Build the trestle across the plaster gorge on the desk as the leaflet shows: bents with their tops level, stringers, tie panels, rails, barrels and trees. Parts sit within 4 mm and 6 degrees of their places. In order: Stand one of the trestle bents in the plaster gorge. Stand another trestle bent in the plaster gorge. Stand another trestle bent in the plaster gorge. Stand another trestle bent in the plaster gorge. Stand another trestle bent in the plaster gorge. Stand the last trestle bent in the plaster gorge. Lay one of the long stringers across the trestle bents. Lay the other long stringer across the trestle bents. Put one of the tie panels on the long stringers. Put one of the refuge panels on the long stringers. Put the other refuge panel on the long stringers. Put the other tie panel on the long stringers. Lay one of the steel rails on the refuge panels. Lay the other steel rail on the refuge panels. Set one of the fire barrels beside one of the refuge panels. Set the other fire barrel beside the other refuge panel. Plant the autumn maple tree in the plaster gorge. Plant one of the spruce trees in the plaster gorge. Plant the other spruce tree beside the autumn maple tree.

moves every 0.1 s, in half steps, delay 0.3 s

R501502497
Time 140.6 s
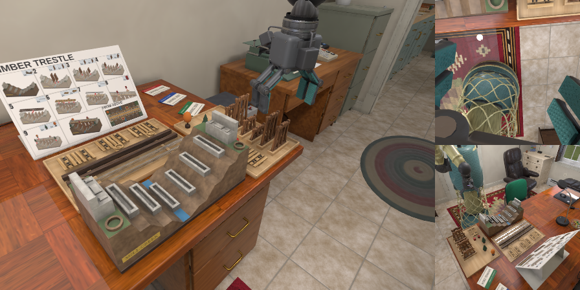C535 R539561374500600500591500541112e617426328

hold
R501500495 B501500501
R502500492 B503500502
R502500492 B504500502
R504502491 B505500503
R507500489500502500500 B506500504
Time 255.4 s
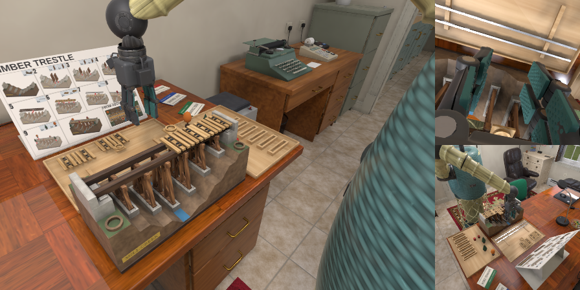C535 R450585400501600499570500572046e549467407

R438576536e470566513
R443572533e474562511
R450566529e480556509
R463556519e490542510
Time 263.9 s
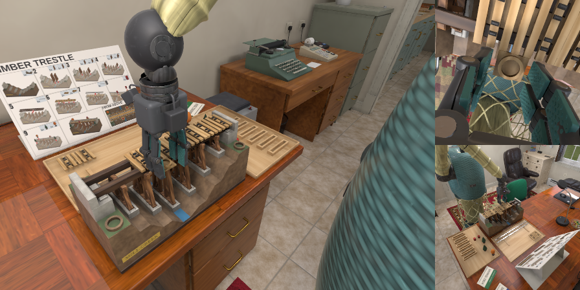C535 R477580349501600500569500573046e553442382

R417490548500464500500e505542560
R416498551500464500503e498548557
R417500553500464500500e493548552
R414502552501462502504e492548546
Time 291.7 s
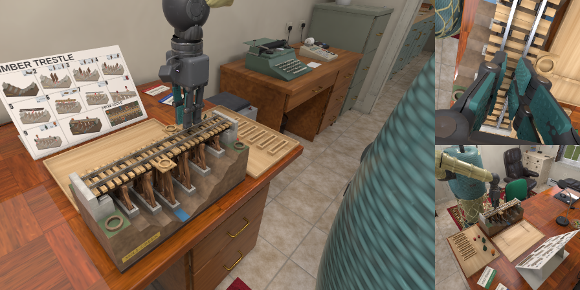C535 R488572381499600500428500569014e580465424

R555498591e619522530
R555516591502502499503e611530528
R549540585
R544564572
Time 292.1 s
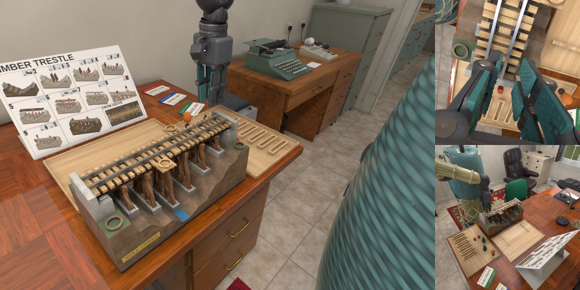C535 R500568401499600500428500569023e602467431

R533586557e555550528
R524598542500500500504e542556529
R517606529e524552525
R512608521502500499500e513550522
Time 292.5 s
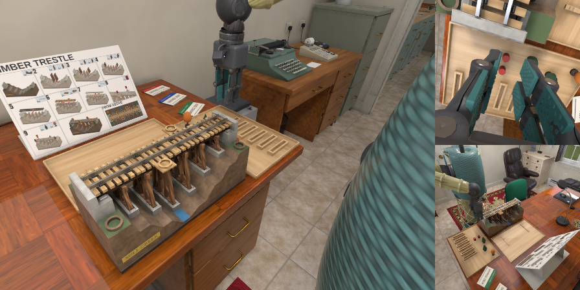C535 R512580420499600500428500570026e617477438

R504604511e506548522
R501594506e504544519
R501576502e508534514
R500558500e513528511
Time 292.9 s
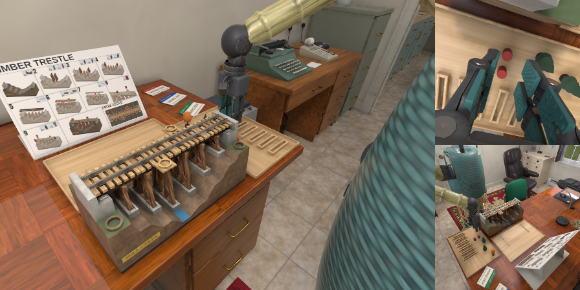C535 R515603425500600500428500570030e614488443

R499534498
R499518498
hold
hold
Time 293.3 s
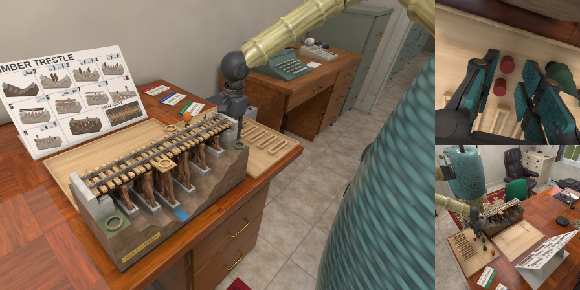C535 R515616425500600500428500570030e611494445

hold
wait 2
R500512500
R500524500
R498530501
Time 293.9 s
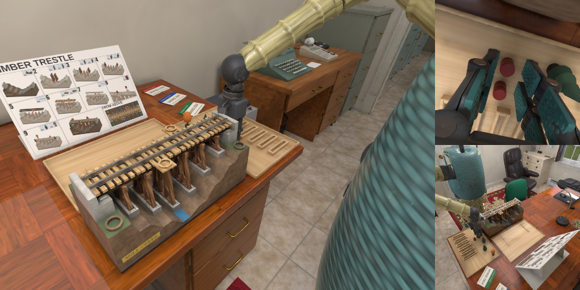C535 R515617425500600500428500570030e610495445

R497530499
R499522498
R499514498
hold
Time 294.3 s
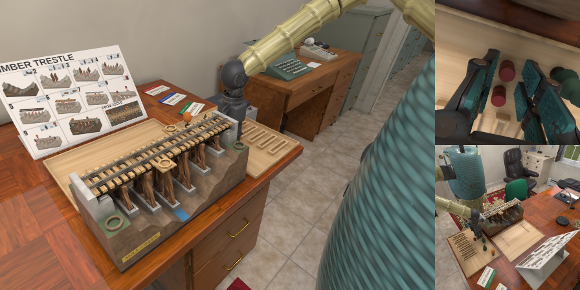C535 R515622425500600500428500570030e609496446

hold
R499502498498500501482
hold
R499502498500500500500
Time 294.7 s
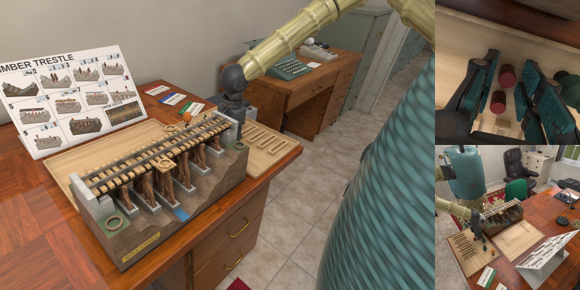C535 R515624425500600500428500570030e607498446

hold
hold
R500502500500500500494
hold
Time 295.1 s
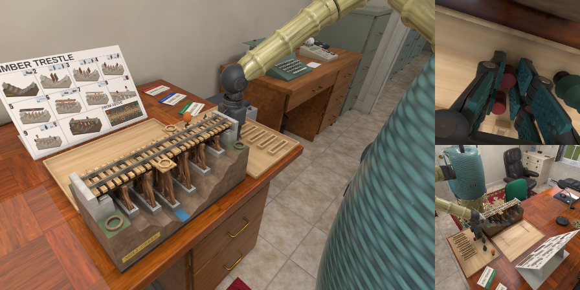C535 R515624425499600499428500570016e608498446

hold
hold
R497494499e531498501
R499484498e534492499
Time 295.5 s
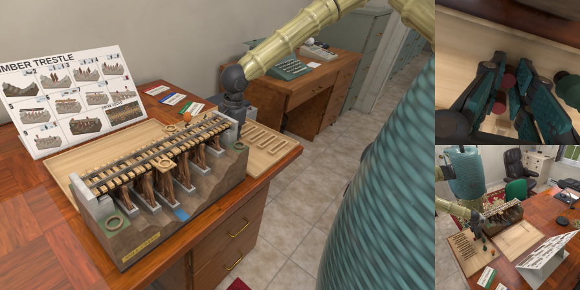C535 R515624425499600499428500570016e608498446

R499464498e542482497
R498444497e549472492
R497422495e553462488
R495406491e555454484
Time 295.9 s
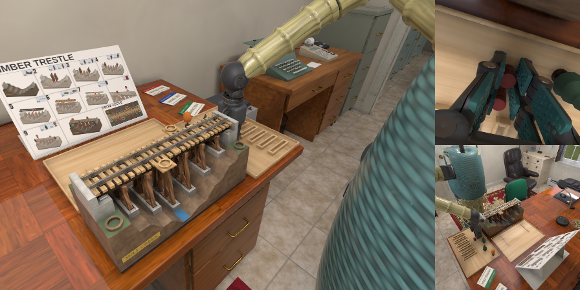C535 R515620425499600499428500570016e610496446

R492398486e552452482
R490398483e548452479
R486398476e543454478
R482400469e535456477
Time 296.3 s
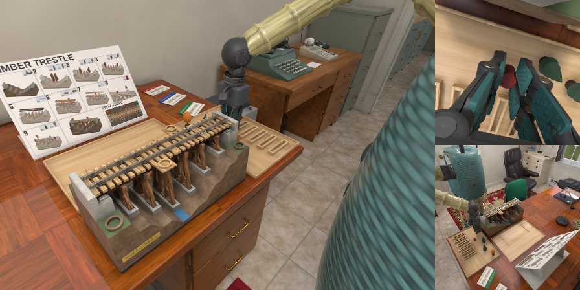C535 R515603424499600500428499570016e614489443

R475406457e523456475
R471414445e511456475
R463430432e495458475
R457444421e481464476
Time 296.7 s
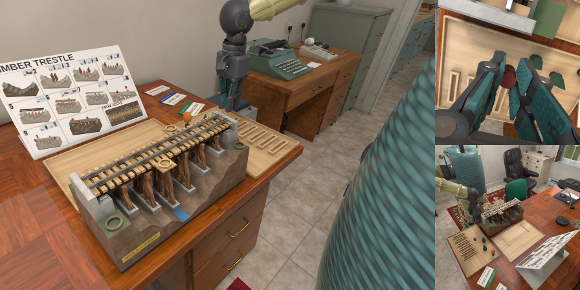C535 R511578417499600500428499570016e617475437

R452466412e471470478
R450486406e460474479
R449504405e451480480
R449516405e447486480
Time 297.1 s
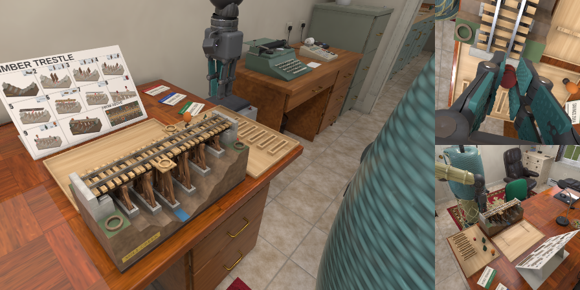C535 R502565400500600500428500570016e606466430

R449522405e446490478
R449524405e444492475
R449524405e443492473
R450526406e443494473
